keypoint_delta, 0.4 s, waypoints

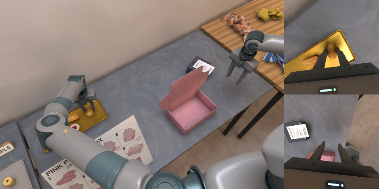R 469 874 685, 0 100 0, 58 0 -82, 56. L -334 1034 595, 0 100 0, 98 0 18, 41. Base. Camera 1057, -2 83 56, 100 2 0

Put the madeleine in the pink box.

R500500500 L503433500496500499505500500 B500500500
